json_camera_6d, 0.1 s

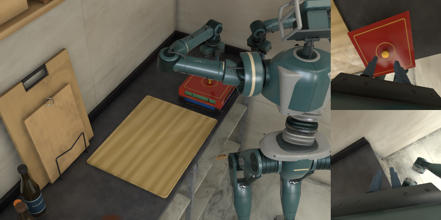R 476 -271 2011, 25 49 83, 72 48 -50, 22. L 217 -210 1915, 1 75 66, 86 -34 38, 46. Base. Camera 1301, 0 -75 -66
{"right": {"position": [0.476, -0.271, 2.011], "rotation": [0.651, -0.723, 0.233, 0.717, 0.484, -0.501], "gripper": 0.022}, "left": {"position": [0.217, -0.210, 1.915], "rotation": [-0.513, -0.562, 0.649, 0.858, -0.343, 0.381], "gripper": 0.046}, "base": [0.000, 0.000, 0.000]}

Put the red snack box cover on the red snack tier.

{"done": true}
